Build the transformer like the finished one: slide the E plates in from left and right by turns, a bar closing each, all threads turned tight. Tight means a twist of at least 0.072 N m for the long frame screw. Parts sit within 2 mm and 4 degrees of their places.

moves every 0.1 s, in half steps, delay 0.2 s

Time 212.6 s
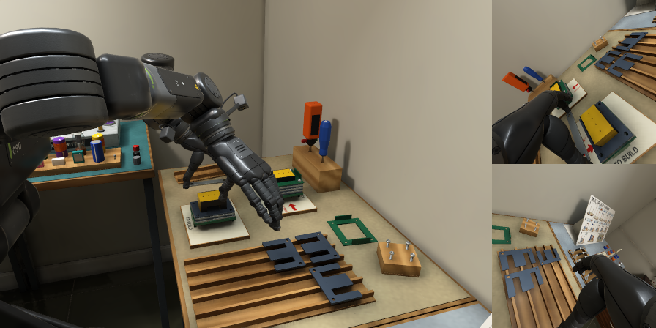C524 R505587398504600497580495440096t516476617i521594625m504598625r487617616l472612597e454519344 L482605457507600502402507482096t516521618i521387620m504414625r487386618l472389598e434551530

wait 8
R499496502 L497498501
hold
hold
R497498501
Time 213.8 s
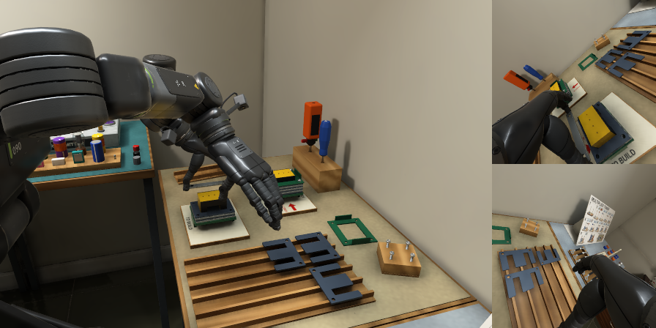C524 R505587398504600497580495440096t516476617i521594625m504598625r487617616l472612597e454519344 L482606456507600503402507480096t516521618i521387620m504414625r487386618l472389598e436552527

L499498502
hold
L497510501
L496532500498500499500
L497546498
L498548496
L499534494e503516492
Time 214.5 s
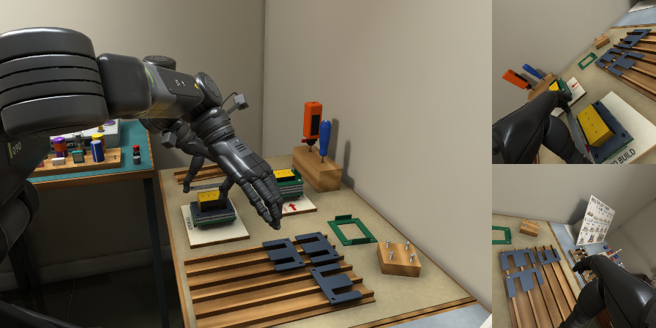C524 R505587398504600497580495440096t516476617i521594625m504598625r487617616l472612597e454519344 L482608456507600502402507480096t516521618i521387620m504414625r487386618l472389598e436554527

hold
L499502497
hold
hold
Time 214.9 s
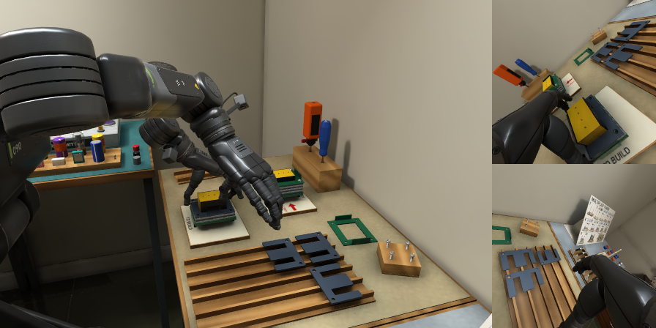C524 R505587398504600497580495440096t516476617i521594625m504598625r487617616l472612597e454519344 L482616456507600502402507480096t516521618i521387620m504415625r487386618l472389598e436557526

hold
Lt500499500m500493500
Lt500499500
Lt500501500m501493500
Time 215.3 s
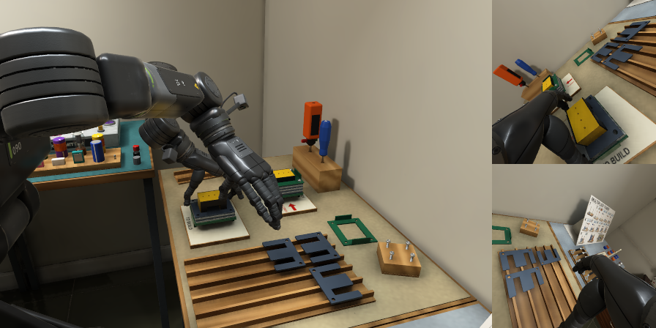C524 R505587398504600497580495440096t516476617i521594625m504598625r487617616l472612597e454519344 L482616455507600502402507480096t516521618i521387620m504415625r487386618l472389598e436557526

Lt500501500m500493500
Lm500493500
hold
hold
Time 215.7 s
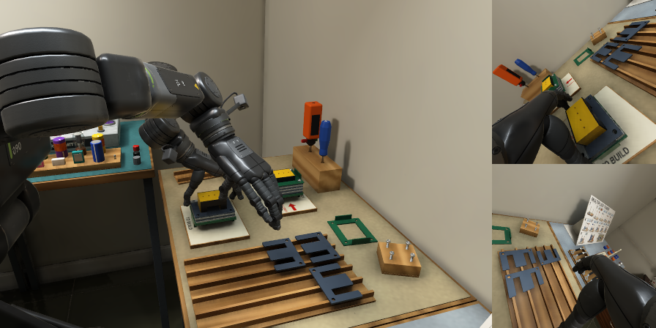C524 R505587398504600497580495440096t516476617i521594625m504598625r487617616l472612597e454519344 L482616455507600502402507480096t515522618i521387620m505406625r487386618l472389598e436558526

hold
hold
R507492493500508500500 L497490501
R516484482500516500500 L497480501
R528476470499524497500 L499458494501506498500
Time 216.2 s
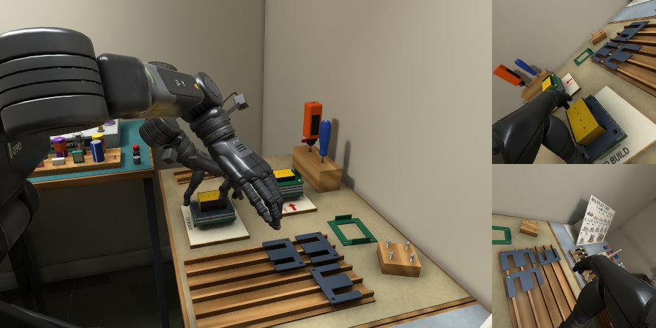C524 R505587398504600497580495440096t516476617i521594625m504598625r487617616l472612597e454519344 L482616455507600502402507480096t515522618i521387620m505401625r487386618l472389598e436557526

R535472463499530497500 L505438489500512500500
R540470459498534499500 L513414480500526500500e501448506
R540468459498534499500 L523396472498536499500e500436504
R536472461498532499500 L527386468498542499500
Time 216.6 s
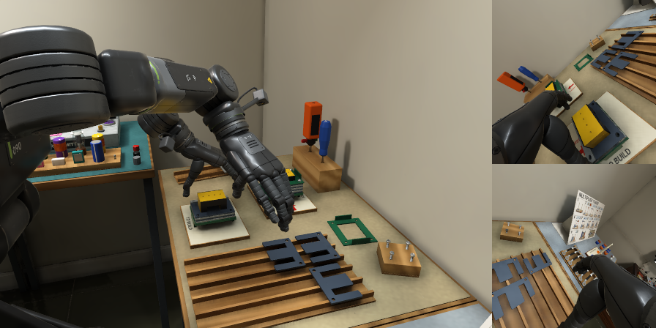C524 R511583392504600496568495427096t516476617i521594625m504598625r487617616l472612597e454518345 L482607454507600502401507485096t515522618i521387620m505401625r487386618l472389598e436554527

R530474467498526499500 L527386468500542500500
R517486480498516499500 L527386465500542500500
L527386465499542497500
L528384466499544497500e502448485
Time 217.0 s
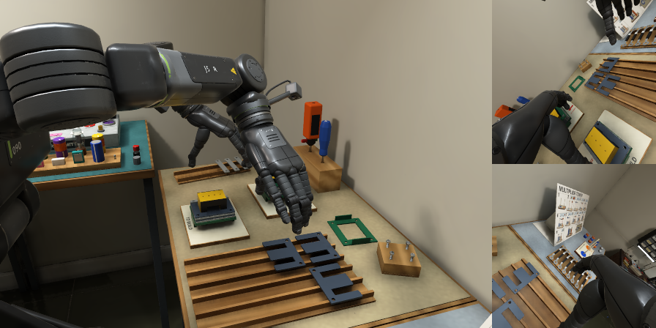C524 R518578385503600495552494415096t516476617i521594625m504598625r487617616l472612597e455518348 L488586448507600500401507513096t515522618i521387620m505401625r487386618l472389598e436542527

R497496501 L527388468498542499500
L524394470500540500500
L521410473498534499500
L512444484499522497500
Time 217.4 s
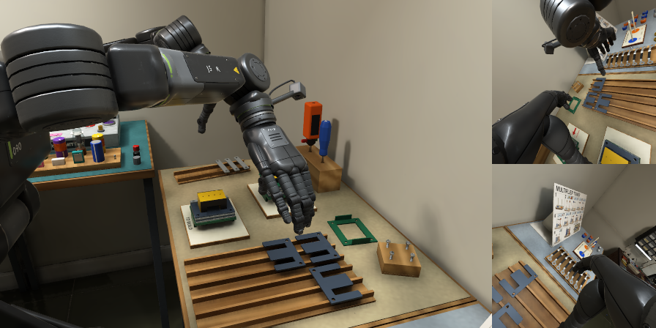C524 R519578384503600494551493414096t516476617i521594625m504598625r487617616l472612597e455518348 L494564440507600497409508540096t515522618i521387620m505401625r487386618l472389598e436532525

L503476495
hold
hold
hold
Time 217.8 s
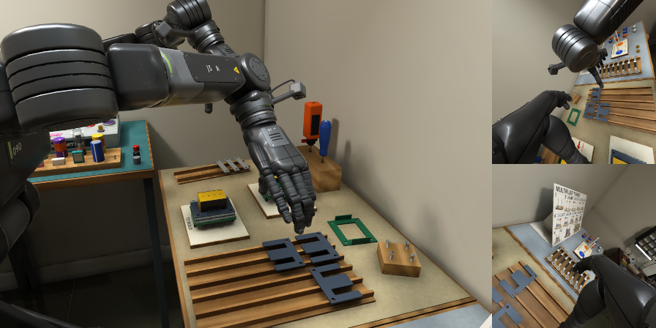C524 R519578384503600494551493414096t516476617i521594625m504598625r487617616l472612597e455518348 L496554438508600496415509552096t515522618i521387620m505401625r487386618l472389598e438529521

hold
hold
L499500502
hold
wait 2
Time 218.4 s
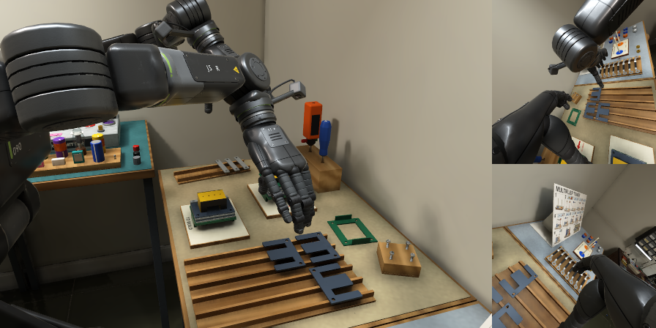C524 R519578384503600494551493414096t516476617i521594625m504598625r487617616l472612597e455518348 L496554438508600496415509552096t515522618i521387620m505401625r487386618l472389598e438529521

B501499500
B507494500
B518485500
B527477501
B529476501
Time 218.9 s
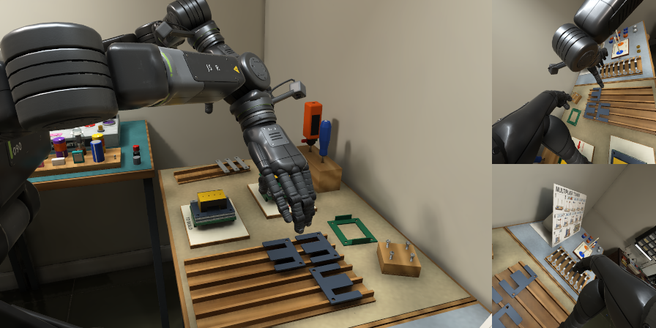C524 R519577384504600494551493414096t516476617i521594625m504598625r487617616l472612597e456518347 L496554438508600496415509552096t515522618i521387620m505401625r487386618l472389598e439529520

B522482500
hold
hold
hold
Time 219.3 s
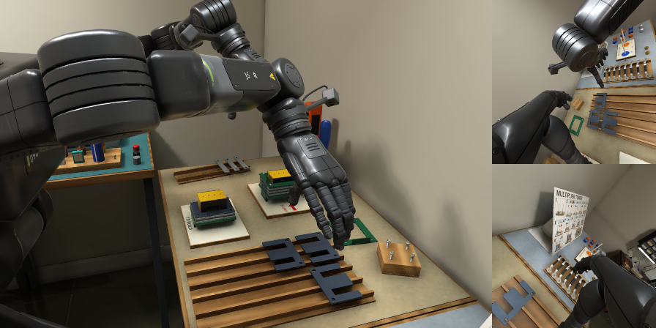C524 R534579375503600495551494414096t516476617i521594625m504598625r487617616l472612597e468518340 L511555429507600496415508552096t515522618i521387620m505401625r487386618l472389598e450529513

L491496506500500500500
hold
hold
hold
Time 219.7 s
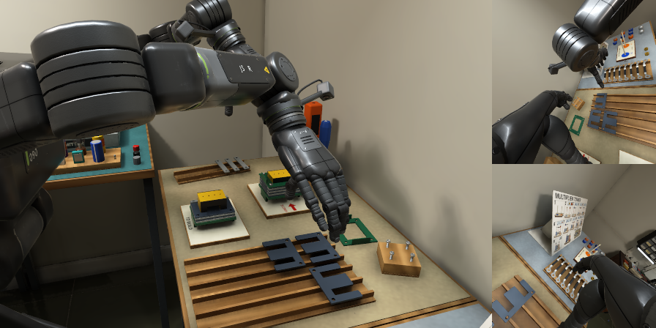C524 R530576377504600494552493415096t516476617i521594625m504598625r487617616l472612597e468518340 L507553431508600496415509552096t515522618i521387620m505401625r487386618l472389598e450529514

hold
hold
hold
hold
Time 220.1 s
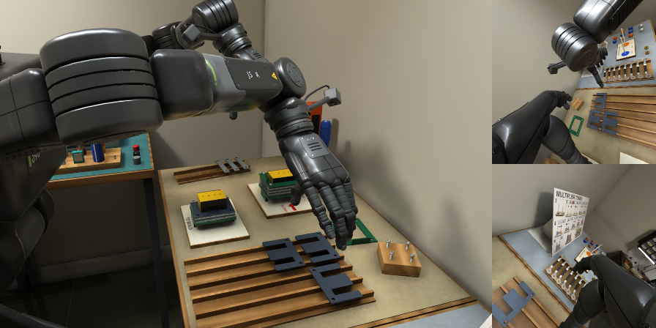C524 R532578376503600494551493415096t516476617i521594625m504598625r487617616l472612597e468518340 L510555429507600496415508552096t515522618i521387620m505401625r487386618l472389598e451529513

R510494492500506500500 Lt500498501m499485497
R518488483500514500500 Lt500501500i500497498m499482495r500497498l500497497
R528478470498524499500 Lt500501499
R535472463498532499500 L498496499500502500500
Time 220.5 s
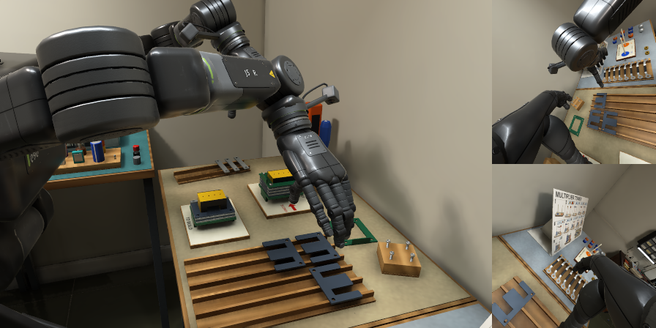C524 R532577376503600494550493414096t516476617i521594625m504598625r487617616l472612597e468518340 L509554430507600496415508552096t515521618i521387620m504398624r487386618l472389598e451529513

R542470460498534499500 L503488492500510500500
R542472460498534499500 L512480484500520500500
R538474462498532499500 L520476475500530500500
R533478466498528499500 L525476471498538499500
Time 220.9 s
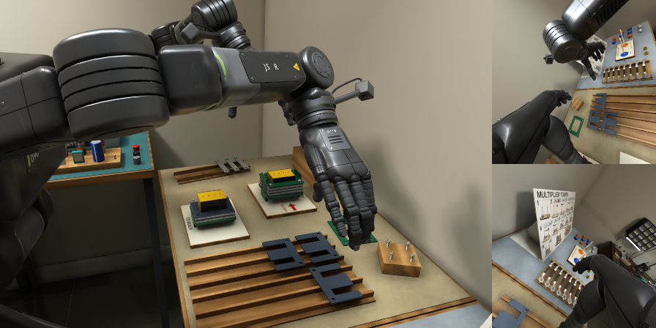C524 R539573369502600493533493406096t516476617i521594625m504598625r487617616l472612597e470519345 L509554429507600496416508554096t516522617i521384619m504383620r487383616l472389598e451529512

R519486481 L527482468498542499500
R506492494498506499500 L528490466498542499500
L528504466500542500500
L527520468501540498500
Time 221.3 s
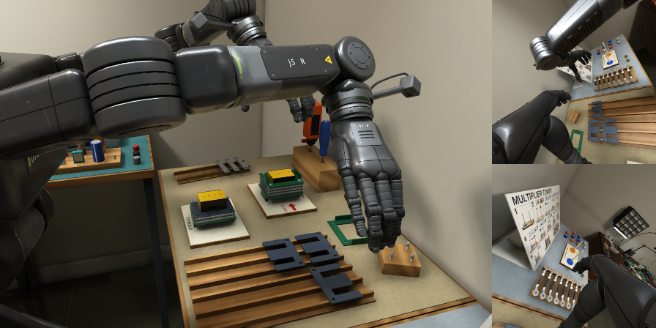C524 R546569363501600492516492402096t516476617i521594625m504598625r487617616l472612597e472522353 L515550424506600494431508572096t516522617i521384618m504383620r487383616l473389598e454530506

L523554474499534497500
R497498501 L517586480498526499500e511554479
L510608488498518499500e507564493
L507614493500512500500l499497497e505562496
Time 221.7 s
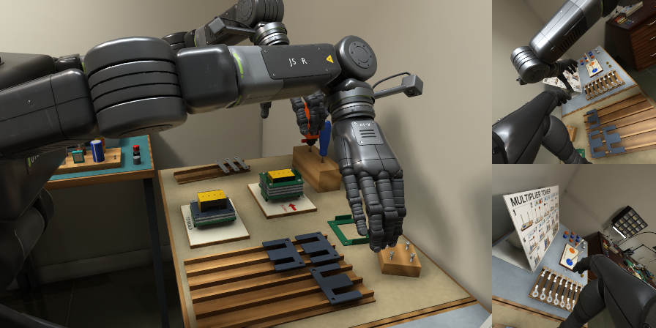C524 R546569362501600492515492401096t516476617i521594625m504598625r487617616l472612597e472522353 L520554417504600493453508588096t516522617i521384618m504383620r487383616l473389598e459535495

L504620493500510500500
L504622493500508500500
L504620493499508497500
L504618493501508498500
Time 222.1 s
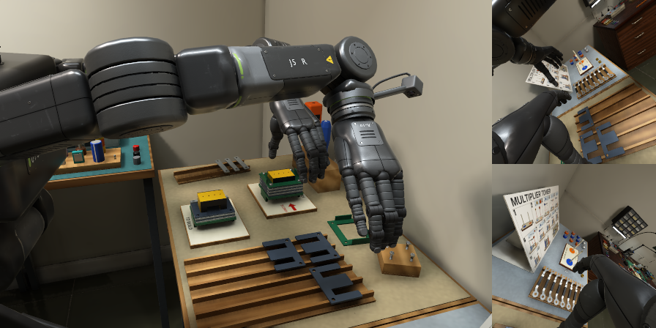C524 R546569363501600491515491402096t516476617i521594625m504598625r487617616l472612597e472522353 L522577415503600492462508592096t516522617i521384618m504383620r487383616l472389598e460547494

L503620495500510500500e495562478
L504618493500510500500e494558472
L503602495498508499500e494550472
L501580494500506500500
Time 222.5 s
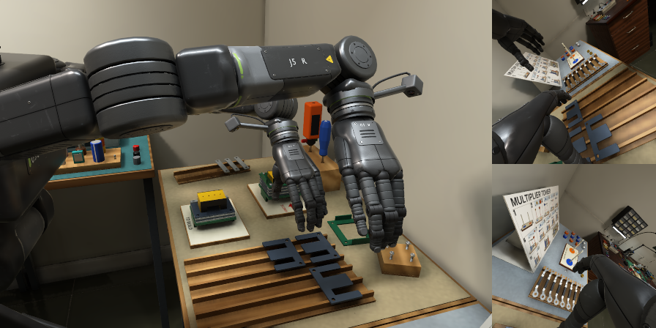C524 R546569363501600492515491402096t516476617i521594625m504598625r487617616l472612597e472522353 L524601413502600492468508594096t516522617i521384618m504383620r487383616l472389597e459561491

L500544500
hold
L498500503499500497500
L499496502
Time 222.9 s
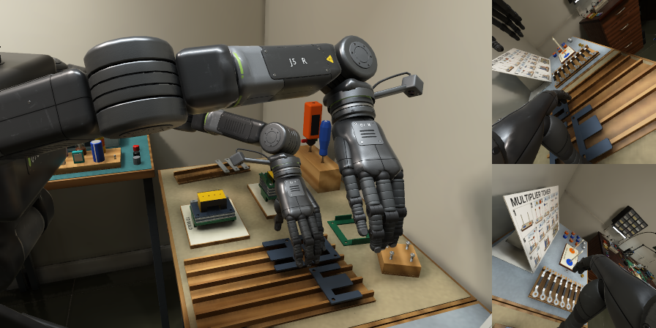C524 R546569362501600492515492402096t516476617i521594625m504598625r487617616l472612597e472521353 L524618412502600492472508596096t516522617i521384618m504383620r487383616l472389597e458569487

hold
Li500511505m500513504
Li500516505m500515503
Li500516505m500515503
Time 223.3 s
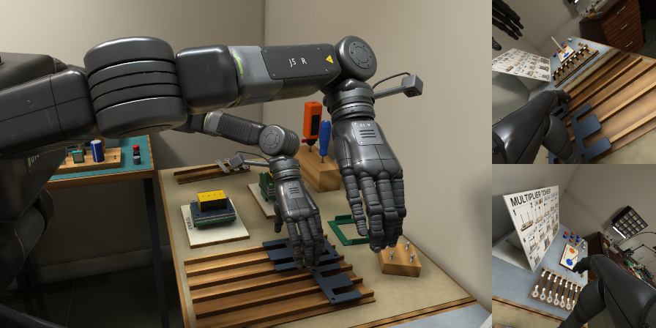C524 R546569363501600492515491402096t516476617i521594625m504598625r487617616l472612597e472521353 L525618412503600492472508596096t516522617i521384618m504383620r487383616l472389597e458569487

Li500514503m500513502
Li500509502
hold
hold
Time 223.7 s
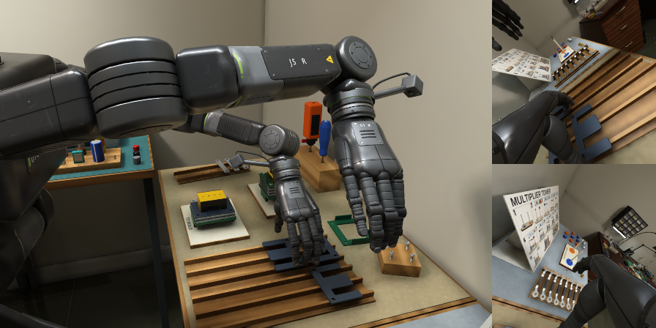C524 R546569362501600492515492402096t516476617i521594625m504598625r487617616l472612597e472522353 L525618412503600492472509596096t516522617i521402625m504401624r487383616l472389597e458569487

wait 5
L497496501
hold
hold
L497508498500502500500
L498520496500504500500
L498528496500504500500
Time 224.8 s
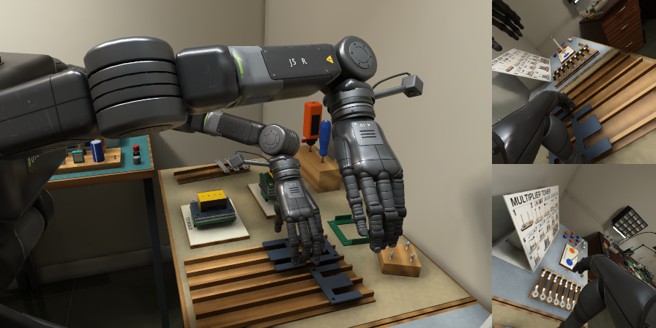C524 R546569362501600492515492402096t516476617i521594625m504598625r487617616l472612597e472522353 L525618412503600492472508596096t516522617i521408626m504406625r487383616l472388597e458569487

L498524496
hold
L497502501
hold
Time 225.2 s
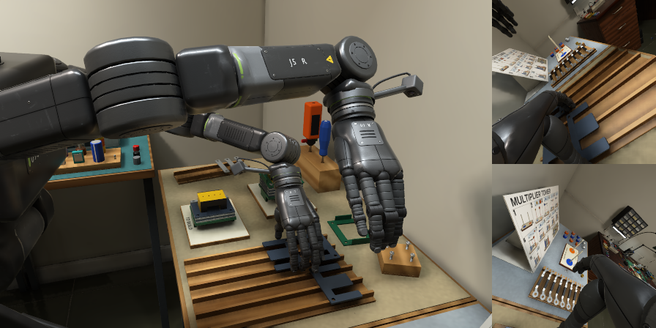C524 R546569362501600492515492402096t516476617i521594625m504598625r487617616l472612597e472522353 L525623411502600492474508596096t516522617i521408626m504406625r487383616l472388597e458572484

hold
Li500513500m500511500
hold
Li500511500m500511500
Li500514499m500510500
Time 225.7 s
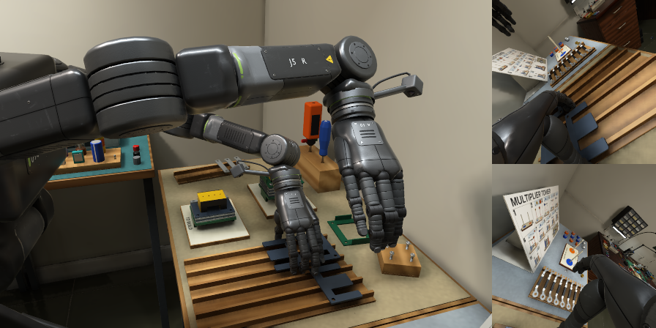C524 R546569362501600492515492402096t516476617i521594625m504598625r487617616l472612597e472522353 L525623411503600492474508596096t516522617i521411626m504409625r487383616l472388597e457572484

hold
Lm501510500
Lt498498501i499511499
hold
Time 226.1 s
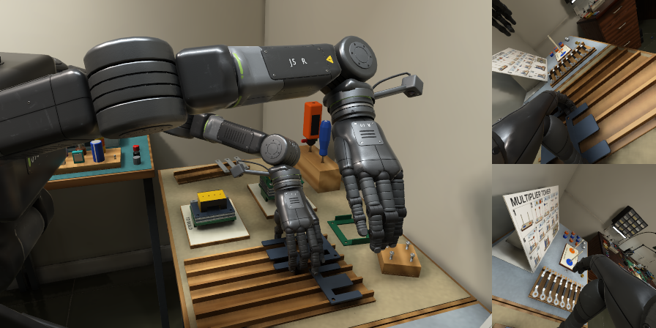C524 R546569362501600492515492402096t516476617i521594625m504598625r487617616l472612597e472522353 L525623411503600492474508596091t517524617i522418626m504418626r487383616l472388596e457572484

hold
hold
L499490502
L499482502
L497476501
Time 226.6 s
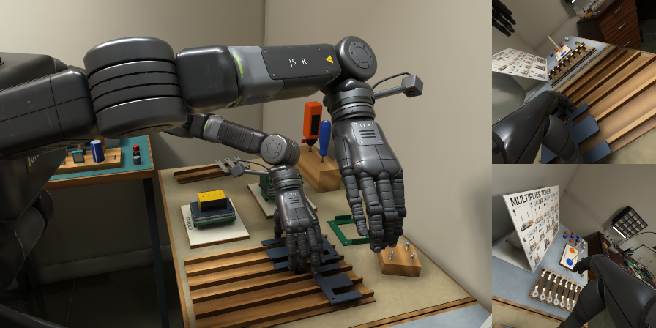C524 R546569362501600492515492402096t516476617i521594625m504598625r487617616l472612597e472522353 L525623411503600492474508596091t516524617i521418626m504419626r487383616l472387596e457572484

L496470502
L492456509500494500500
L487438518500484500500
L480414528500474500500e499456566
